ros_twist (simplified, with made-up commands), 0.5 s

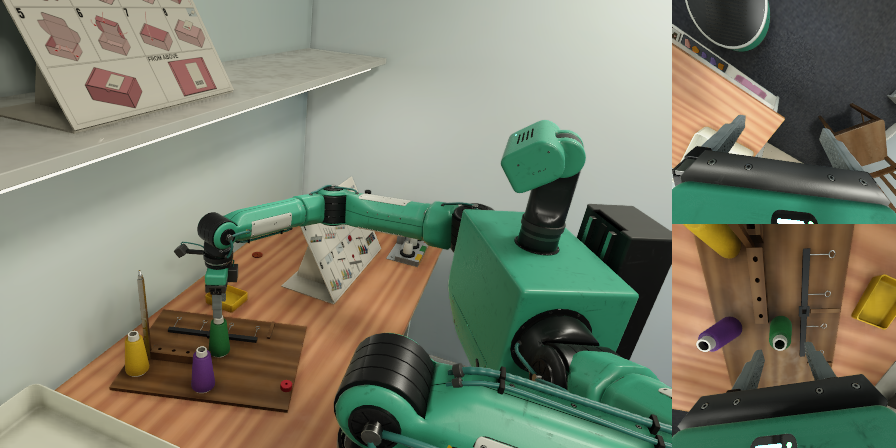R 685 -233 153, 0 -1 -100, 1 -100 1, 60. L 433 489 385, 0 0 -100, 0 100 0, 110. Base. Camera 516 779 881, -9 -90 -43, -99 6 8

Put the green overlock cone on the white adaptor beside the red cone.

right_twist: {linear: {x: 0.004, y: 0.009, z: -0.071}, angular: {x: 0.01, y: -0.01, z: 0.00}}
right_gripper: {position: 0.060}
left_twist: {linear: {x: 0.000, y: 0.000, z: 0.000}, angular: {x: 0.00, y: 0.00, z: 0.00}}
left_gripper: {position: 0.110}
cmd_vel: {linear: {x: 0.000, y: 0.000}, angular: {z: 0.000}}
